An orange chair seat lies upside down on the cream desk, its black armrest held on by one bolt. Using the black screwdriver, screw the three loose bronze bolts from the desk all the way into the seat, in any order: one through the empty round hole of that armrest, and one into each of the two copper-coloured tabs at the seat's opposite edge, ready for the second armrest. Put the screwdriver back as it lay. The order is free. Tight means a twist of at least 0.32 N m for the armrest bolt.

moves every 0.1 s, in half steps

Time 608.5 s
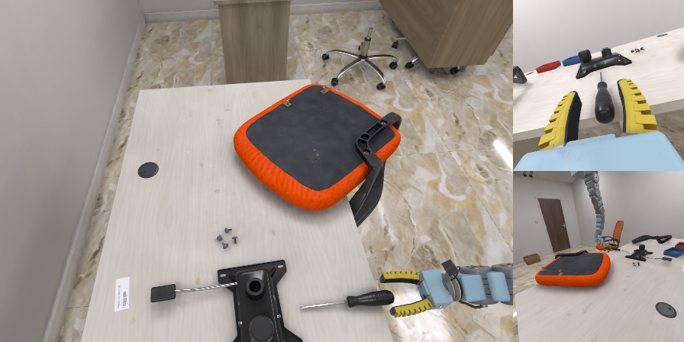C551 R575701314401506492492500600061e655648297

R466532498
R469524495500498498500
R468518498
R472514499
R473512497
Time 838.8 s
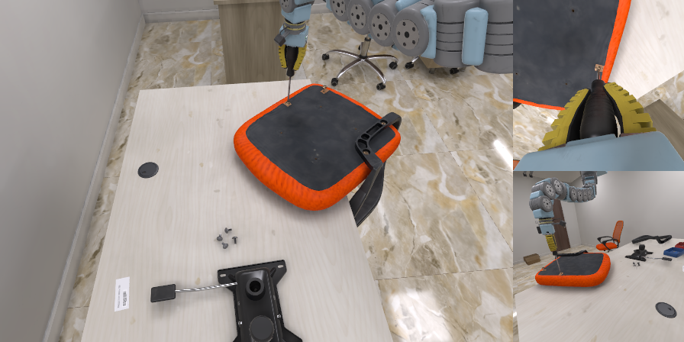C551 R526654487499600500410499544018e553578438

R502504498500602498500
R502504496500604498500
R502504496500606498500
R502504496500606498500
R502504496500608500500
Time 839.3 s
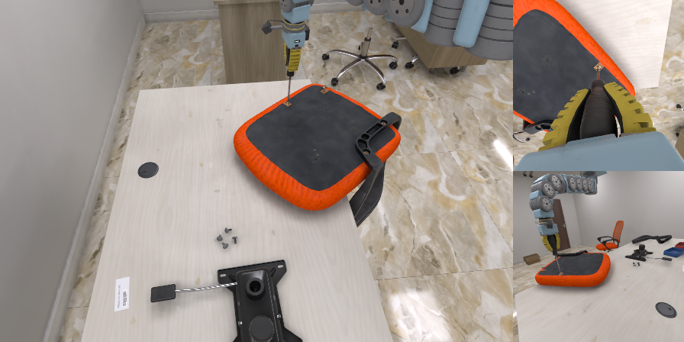C551 R525654487500600501489499599018e548567439

R502504498498584500500
R502504498498540500500
hold
hold
hold
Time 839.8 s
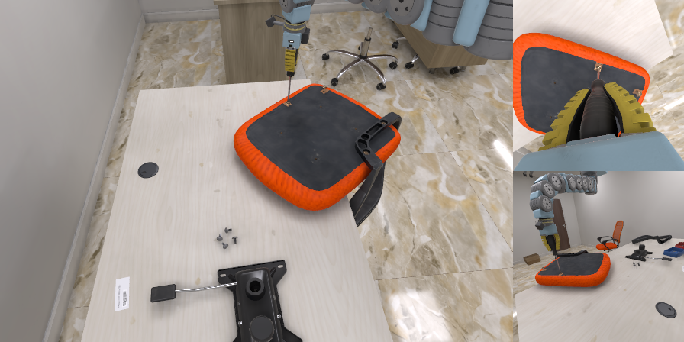C551 R526654487500600501528500596018e548566439

R500498498500486500500
R500494498500474500500
R500492498498482498500
R500490500498486498500
R500496500498454500500
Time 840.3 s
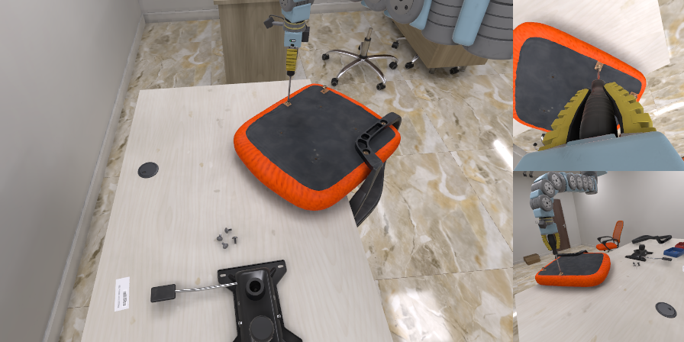C551 R526653487500600500513500599018e547565439

R500498502500414500500
R500498502500398500500e500498502
R498498500500396500500
R500498502500396500500
R498498502500394500500
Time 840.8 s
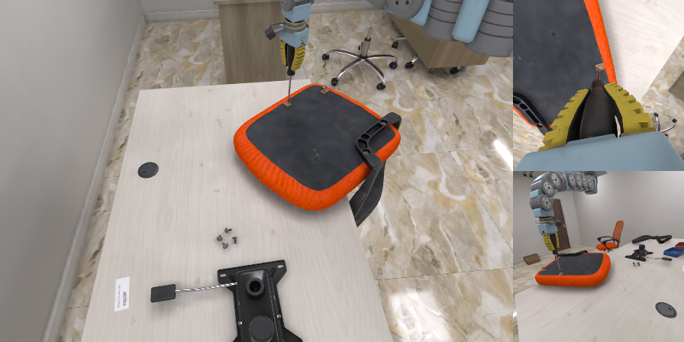C551 R526653487500600500436500577018e547563440

R500500500500392500500
R502500498500390500500
R500498500500390500500
R500496502498390500500
R500498500498390500500
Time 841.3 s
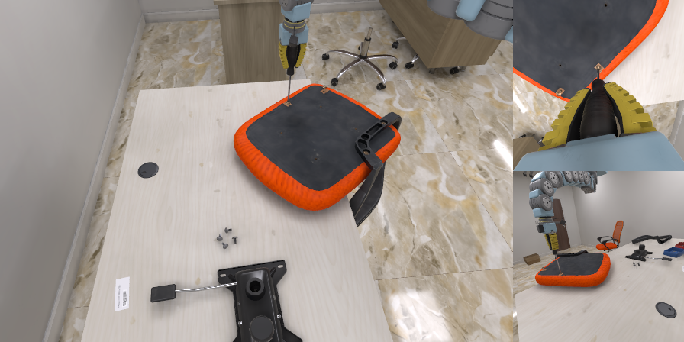C551 R525653487500600501402500483018e548557445

R502502500500390500500
R500500502500390500500
R500496502500390500500
R500498500498390500500
R500500500498390500500
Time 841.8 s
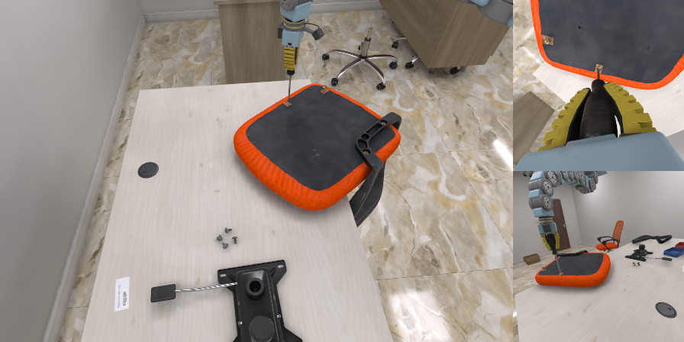C551 R526653487501600500478500402018e551555448

R500500500500388502500
R500500502500388502500
R500500502500390500500
R500502500500390500500
R502504498498392500500
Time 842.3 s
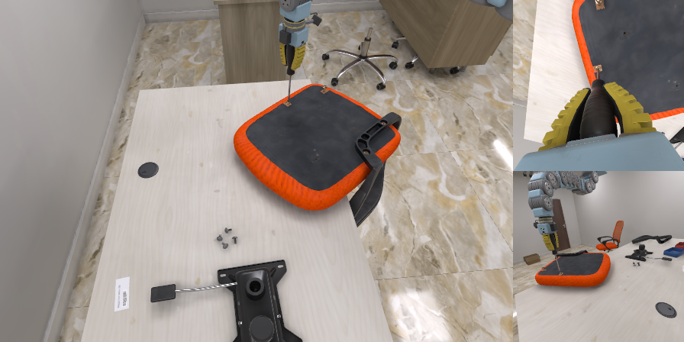C551 R526653488501600501568500427018e557559449

R500500500498394502500
R500500500500422502500
R500502500500468500500
R500500502500494500500
hold
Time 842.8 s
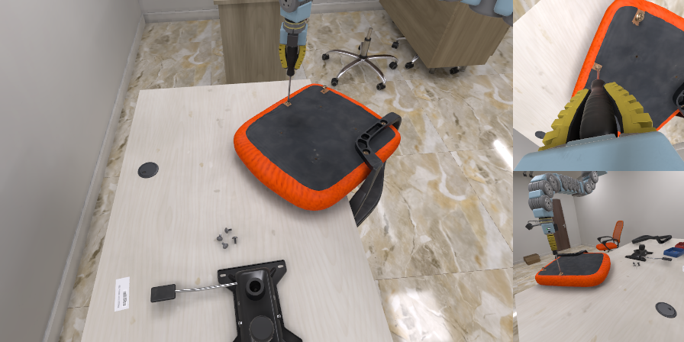C551 R526653487500600500599500484018e560564448

R500500502500500500500
hold
hold
R498502502
hold
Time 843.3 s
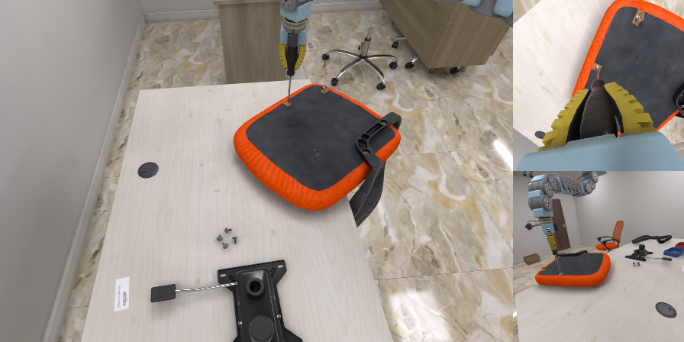C551 R526654487500600499599500484018e560565448

R498504500
hold
hold
R500502500
R498500498
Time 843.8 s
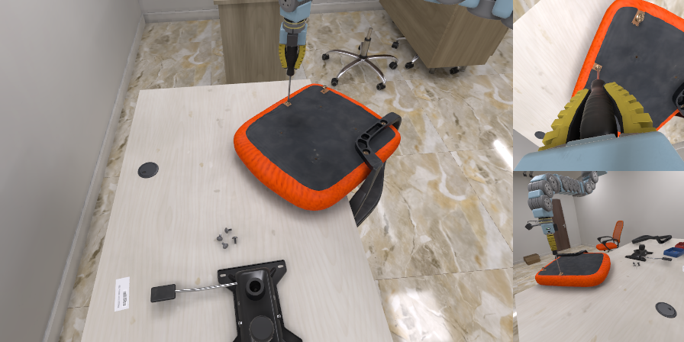C551 R525654487500600500599499484018e559565448

hold
R498502500
hold
R498500500
hold
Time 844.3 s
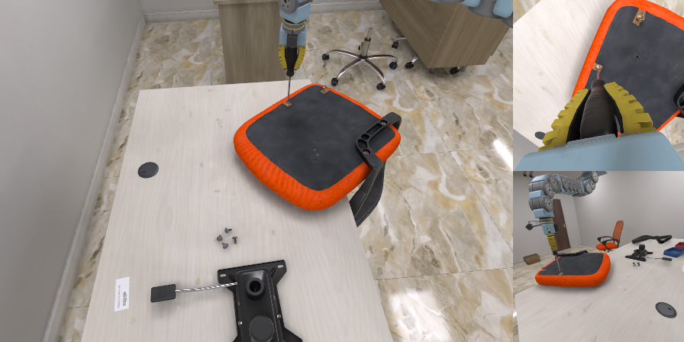C551 R525654487500600500599500484018e559565448

hold
R498502500
R500504500500508502500
R500504500500546502500
R502504500500586502500e495484507
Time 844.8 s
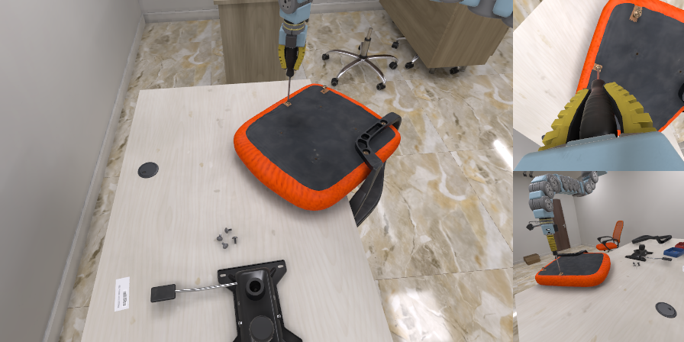C551 R525654487500600500597500477018e559565448

R500504500500604500500e484474504
R502504500500608500500
R504504498500612502500
R504504498500614500500
R502504498500614498500
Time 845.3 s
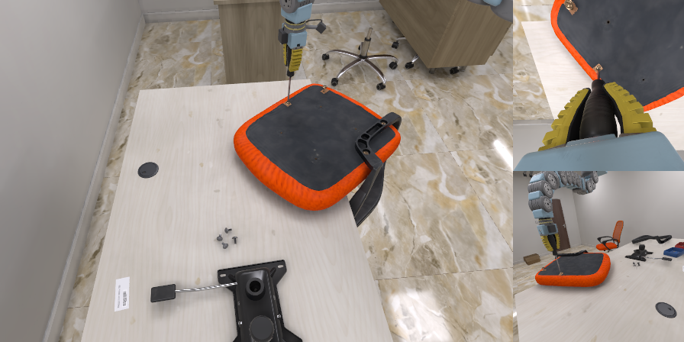C551 R526654488499600500521500402018e555558449

R502504496500614498500
R502504498500614500500
R502504498498614500500
R502504498498614500500
R502504496500614498500
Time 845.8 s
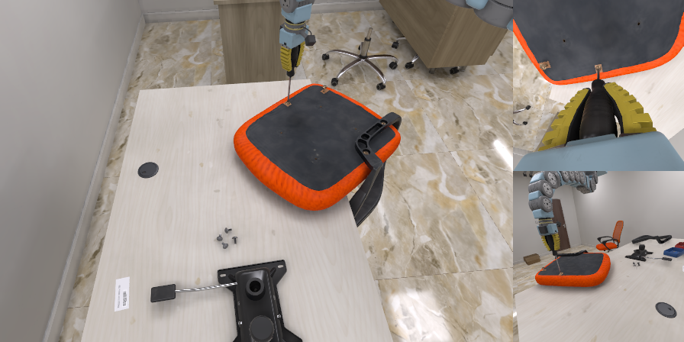C551 R526654488499600500430499429018e550556448

R500504496500614498500
R502504498498614500500
R502504498498612500500
R502504498500608500500
R500504498500586500500
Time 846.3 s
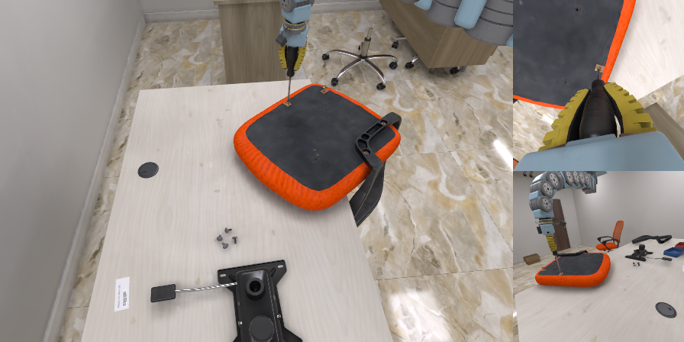C551 R526654487499600500404500529018e548561442

R500504500500556500500
R502504500500540500500
R502504500500536500500
R502504500500536500500
R502504498500536500500
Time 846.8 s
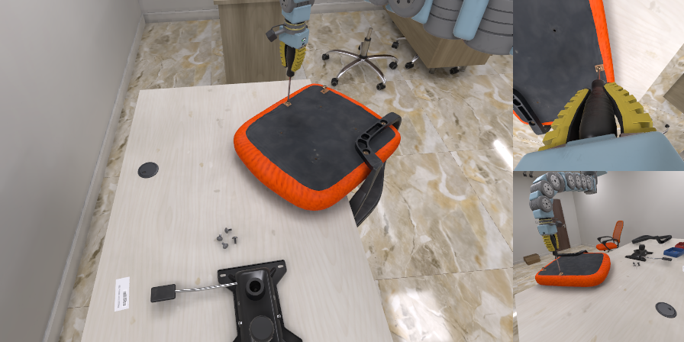C551 R526654487499600500433500574018e548565441

R500504498500546498500
R500504498500574498500
R502504498500598500500
R502504498500608500500
R502504500500598498500
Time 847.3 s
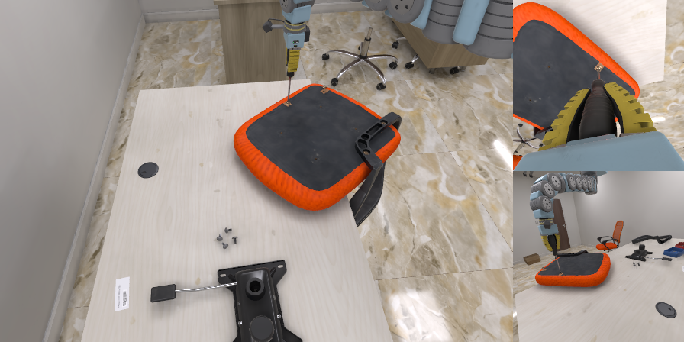C551 R526654487499600500502500600018e548566439

R502504500498558498500
hold
hold
R502504496500500500500
hold
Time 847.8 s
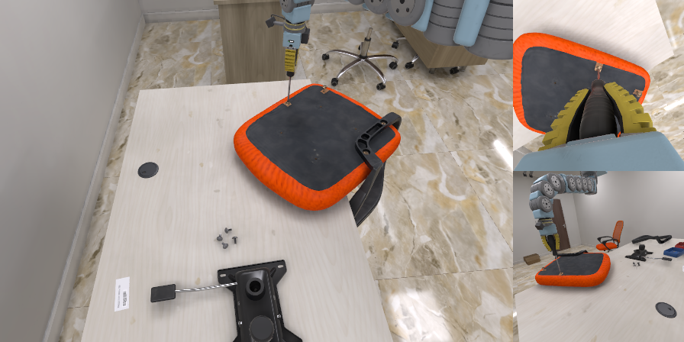C551 R526654488499600500527500596018e548567440

hold
R502498498500486498500
R502494498500476498500
R500492500498482498500
R500492502498486498500
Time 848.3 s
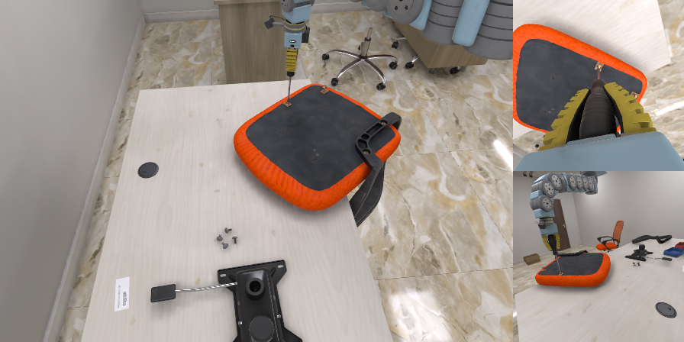C551 R526654487500600500516500599018e548566439

R502496500500454500500
R500500498500416502500
R498498500500398500500
R498496502500394500500e497482512
R498498502500394500500
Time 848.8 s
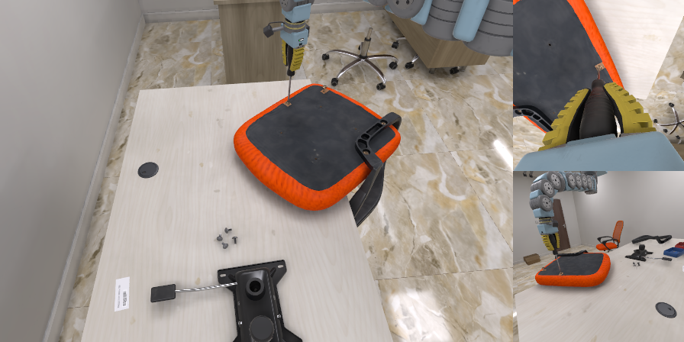C551 R526653487500600500453500588018e548563441

R500498502500392500500
R500500498500390500500
R500498500500388500500
R498496502498388500500
R500498500498390500500
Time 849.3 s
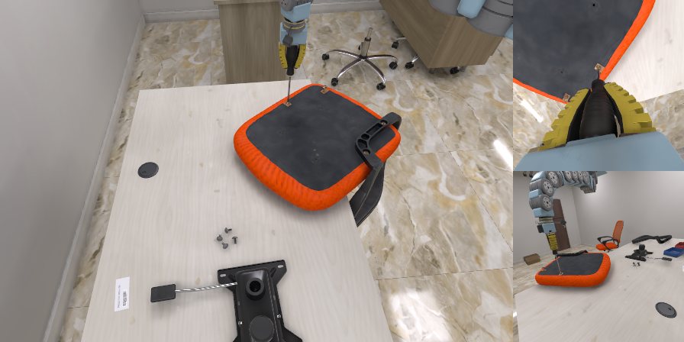C551 R525653487500600500400500491018e548557445

R502502500500390500500
R500500502500390500500
R500498502498390500500
R500498500498390502500
R498498500500390502500
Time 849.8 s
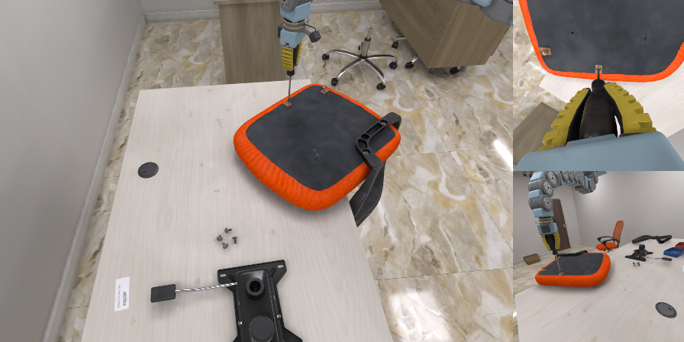C551 R526653487500600500460500408018e552556449

R498498500500390502500
R500500500500390500500
R502502502500390500500
R500504498498388500500
R500502500498390502500
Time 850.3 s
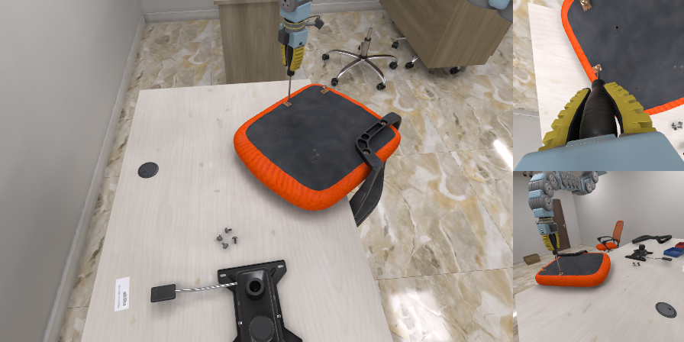C551 R525653487501600500561500421018e557561449

R500500502500392502500
R500502500500394500500
R500500502500426500500
R500500500500470500500
R502502500
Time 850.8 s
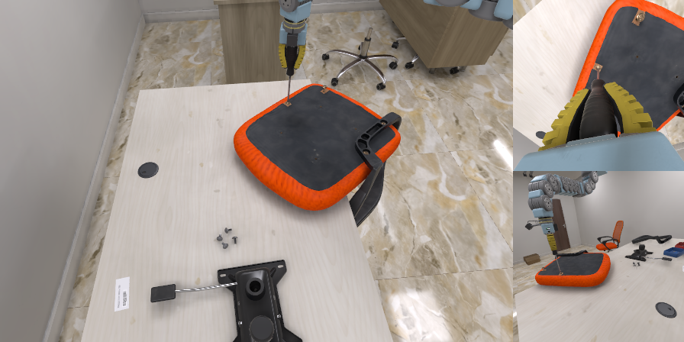C551 R525653487500600500599500484018e560566448

hold
hold
hold
R498500498
R498502498
hold
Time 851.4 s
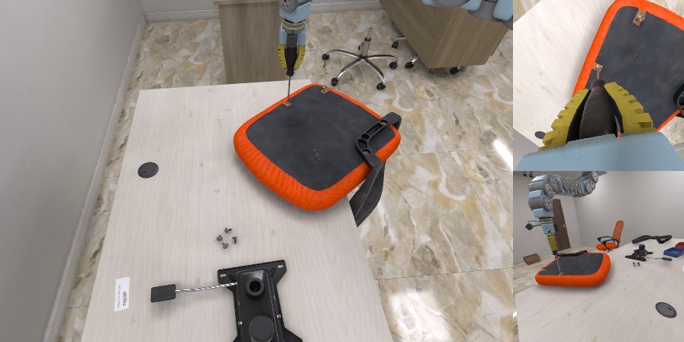C551 R525654487500600500599500484018e559566447

R500502500
hold
hold
hold
R500502500
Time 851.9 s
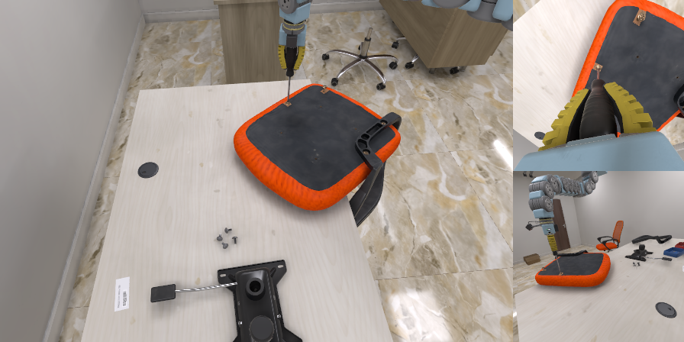C551 R525654487500600500599500484018e559567447

R500504500500508502500
R500504498500546502500
R502504500500586500500e498492502
R502504500500604500500
R504504500500610502500
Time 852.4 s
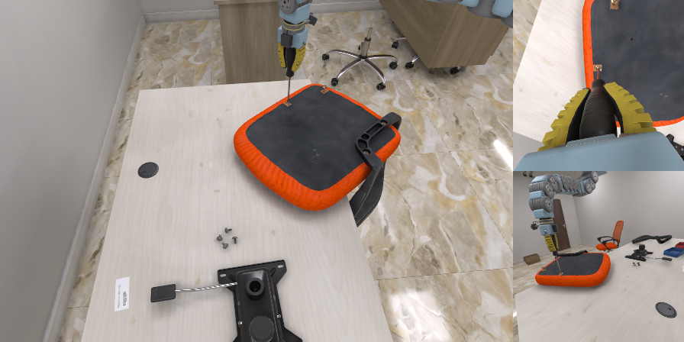C551 R525654487500600500576500435018e559565448

R504504500498610502500
R502504500498608500500
R502504498500588498500
R502504496500560498500
R502504498498544500500
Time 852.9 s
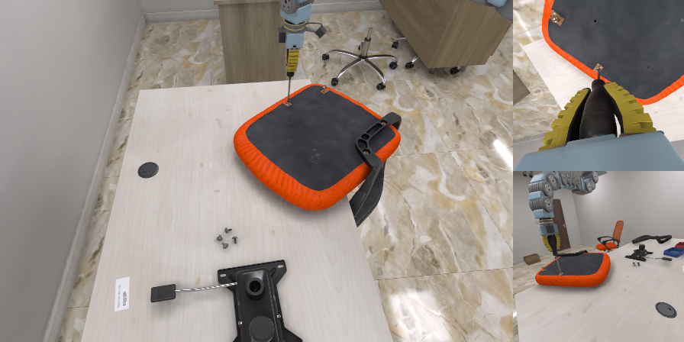C551 R525655487499600501500501400018e556559449

R502504498498538498500
R502504498498538498500
R502504498500540498500
R502504498498562500500
R502504498498592498500
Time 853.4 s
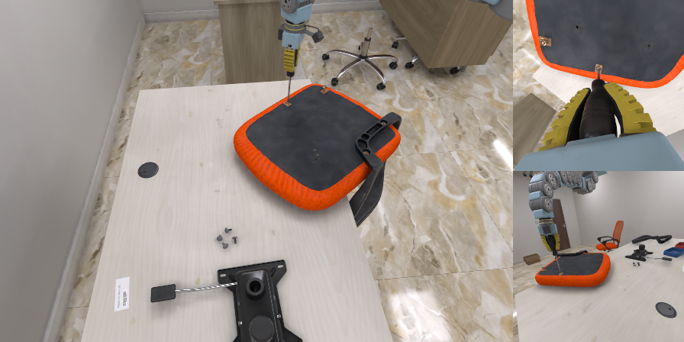C551 R526655488499600500457500410018e554557449

R500504498498610498500
R500504496498614498500
R502504496498614500500
R502504496498614500500
R500504498498592500500
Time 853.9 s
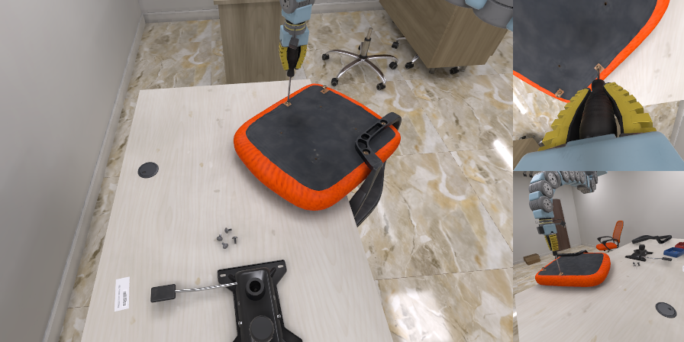C551 R526655488499600500400499494018e550556447

R500504496498560498500
R500504498498544500500
R500504498500540500500
R500504498498538500500
R500504498498538500500
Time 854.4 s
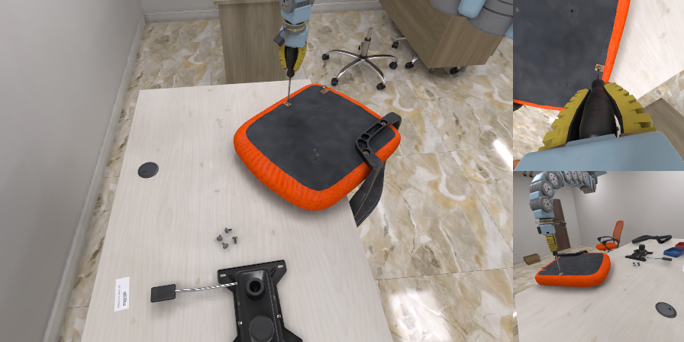C551 R526655487500600501407500536018e549558445

R500504498500560500500e494524483
R500504498500590500500
R500504498500604500500
R500504500498608500500
R500504500500592500500
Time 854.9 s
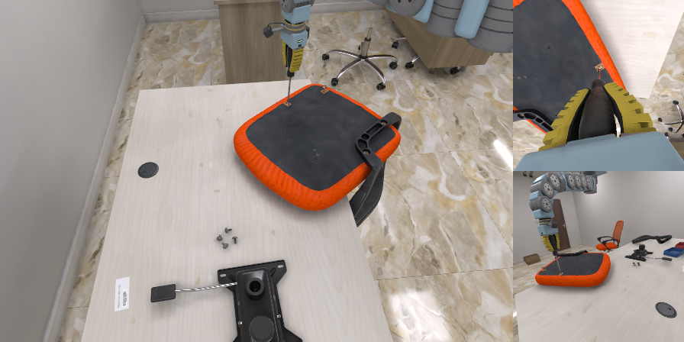C551 R526655487500600500457500590018e548565441

R500504500500562500500
R500504500500544498500
R500504500500538500500
R502504500500536500500
R502504500500536500500
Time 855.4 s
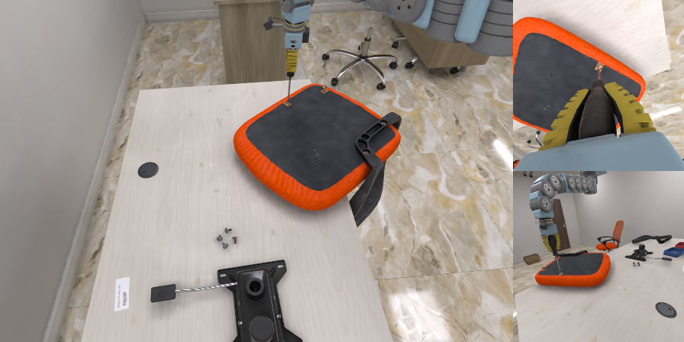C551 R525655487500600500512501599018e548566440

R502504500500532500500
R502504500500520500500
hold
hold
R500500498502486498500
